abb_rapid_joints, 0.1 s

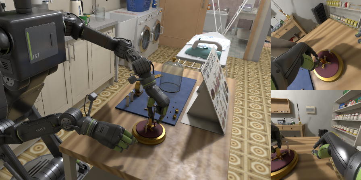R joints 13 13 -15 105 4 -38 51, 589 -129 76, 58 50 -64, 82 -36 46, 0, tips 15 37 124, 16 57 126, 6 44 75, -10 40 66, -21 39 59. L joints 68 21 -71 79 44 -66 55, 616 40 70, -1 -14 -99, -100 9 0, 4, tips 15 -33 124, 16 -61 126, 7 -44 66, -10 -42 59, -21 -40 53. Torso joints 436. Base. Camera 814 -677 596, -34 81 -47, 91 41 6
T_ROB_R: MoveAbsJ [12.7,13.0,-14.8,105.4,4.4,-38.4,51.2], vmax, fine, tool0;
T_ROB_R: g_MoveTo 0.0;
T_ROB_R: Set_thumb [15.0,36.8,124.4];
T_ROB_R: Set_index [16.1,56.5,125.6];
T_ROB_R: Set_middle [6.1,43.6,74.8];
T_ROB_R: Set_ring [-9.8,40.1,66.4];
T_ROB_R: Set_little [-21.3,39.3,59.3];
T_ROB_L: MoveAbsJ [68.2,21.2,-71.0,79.2,43.8,-66.2,54.8], vmax, fine, tool0;
T_ROB_L: g_MoveTo 4.5;
T_ROB_L: Set_thumb [15.4,-32.7,123.8];
T_ROB_L: Set_index [15.8,-60.7,126.1];
T_ROB_L: Set_middle [6.7,-43.7,66.5];
T_ROB_L: Set_ring [-9.8,-41.9,58.7];
T_ROB_L: Set_little [-21.2,-40.4,53.2];
Set_torso [436.0];
Set_base [0.0,0.0,0.0];

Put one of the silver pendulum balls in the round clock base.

T_ROB_R: g_MoveTo 0.4;
T_ROB_R: Set_thumb [14.9,36.9,124.4];
T_ROB_R: Set_index [15.8,56.7,125.7];
T_ROB_R: Set_middle [6.1,43.7,74.9];
T_ROB_R: Set_ring [-9.8,40.9,66.0];
T_ROB_R: Set_little [-21.1,39.3,59.3];
T_ROB_L: MoveAbsJ [67.7,21.1,-71.1,78.9,43.3,-65.9,55.2], vmax, fine, tool0;
T_ROB_L: g_MoveTo 0.0;
T_ROB_L: Set_thumb [16.4,-38.3,122.3];
T_ROB_L: Set_index [16.1,-54.7,124.3];
T_ROB_L: Set_middle [6.6,-43.7,66.7];
T_ROB_L: Set_ring [-9.9,-41.9,58.6];
T_ROB_L: Set_little [-20.9,-40.4,53.3];
Set_base [-0.1,0.0,0.0];
